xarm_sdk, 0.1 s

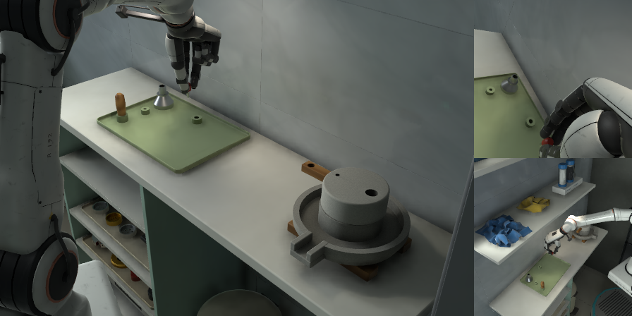R 491 511 171, 0 1 -100, 63 78 1, 7, tips 22 50 176, 34 78 178, 9 79 178, -14 61 79, -31 59 72. Camera 92 -653 728, 35 77 -53, 91 -42 0
arm.set_servo_cartesian([491.3, 511.0, 170.6, 179.6, -0.1, 140.9])
arm.set_gripper_position(46)
arm.move_thumb(22.2, 50.0, 176.3)
arm.move_index(34.0, 78.3, 178.0)
arm.move_middle(9.4, 79.2, 178.2)
arm.move_ring(-14.3, 60.8, 79.2)
arm.move_little(-31.1, 59.4, 71.9)

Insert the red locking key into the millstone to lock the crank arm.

arm.set_servo_cartesian([508.3, 459.0, 180.7, 180.3, 0.2, 137.9])
arm.set_gripper_position(0)
arm.move_thumb(22.8, 61.8, 173.3)
arm.move_index(32.6, 72.6, 176.0)
arm.move_middle(8.9, 72.6, 175.5)
arm.move_ring(-14.8, 61.5, 78.8)
arm.move_little(-30.5, 59.3, 71.9)
